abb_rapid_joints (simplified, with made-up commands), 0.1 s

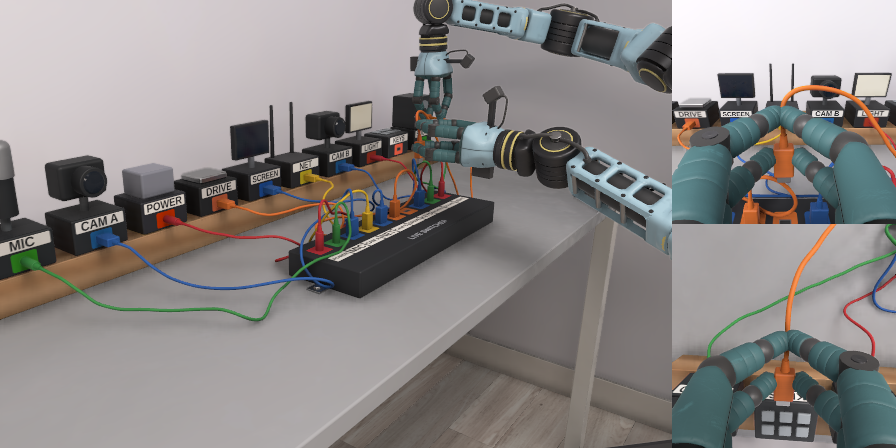R joints 134 79 -125 84 97 -103 -42, 423 -516 155, -6 1 -100, 71 71 -4, 0, tips 18 -2 130, 19 7 131, -19 13 130, -19 -13 130. L joints 48 12 -65 96 -9 -24 145, 557 -168 175, 66 -75 2, -75 -66 -1, 0, tips 19 2 131, 19 -7 131, -19 -13 131, -19 13 131. Torso joints 577. Base. Camera 887 817 369, -17 -93 -32, -98 18 0
T_ROB_R: MoveAbsJ [134.3,79.3,-125.5,83.7,97.2,-102.6,-42.5], v10, fine, tool0;
T_ROB_R: g_MoveTo 0.0;
T_ROB_R: Set_thumb [18.2,-2.2,130.1];
T_ROB_R: Set_index [18.6,6.8,131.2];
T_ROB_R: Set_middle [-18.6,13.1,130.3];
T_ROB_R: Set_ring [-18.6,-12.9,130.3];
T_ROB_L: MoveAbsJ [48.1,12.3,-65.0,95.8,-9.4,-23.9,145.2], v10, fine, tool0;
T_ROB_L: g_MoveTo 0.0;
T_ROB_L: Set_thumb [18.6,2.1,130.9];
T_ROB_L: Set_index [18.6,-6.7,131.5];
T_ROB_L: Set_middle [-18.6,-12.9,130.8];
T_ROB_L: Set_ring [-18.6,13.0,130.9];
Set_torso [577.5];
Set_base [0.0,0.0,0.0];

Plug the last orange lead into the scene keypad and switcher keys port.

T_ROB_R: MoveAbsJ [122.7,78.9,-124.5,81.3,96.5,-91.8,-44.6], v500, fine, tool0;
T_ROB_R: Set_thumb [18.4,29.3,105.4];
T_ROB_R: Set_index [18.6,-38.0,88.3];
T_ROB_R: Set_middle [-18.6,-31.3,92.4];
T_ROB_R: Set_ring [-18.6,30.9,92.6];
T_ROB_L: MoveAbsJ [37.7,12.3,-62.2,94.3,-18.3,-17.6,144.9], v500, fine, tool0;
T_ROB_L: Set_thumb [18.9,-31.7,103.8];
T_ROB_L: Set_index [18.6,38.3,88.4];
T_ROB_L: Set_middle [-18.6,32.7,92.2];
T_ROB_L: Set_ring [-18.6,-32.6,92.2];
Set_base [-0.1,0.0,0.0];
